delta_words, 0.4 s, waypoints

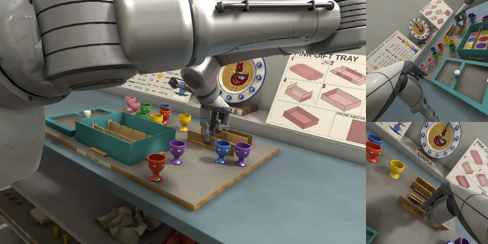R 102 296 833, 0 100 0, 62 0 78, 0, tips 17 41 134, 26 57 135, 7 57 136, -11 43 71. L -422 169 1085, 0 100 0, -93 0 -37, 104, tips 9 10 133, 25 -112 135, 6 -113 135, -11 -113 131. Camera 349, 2 29 96, 100 -7 0

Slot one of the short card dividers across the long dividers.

R up 5 close 1t501515494i498494497m499493496r500500495 L right 0
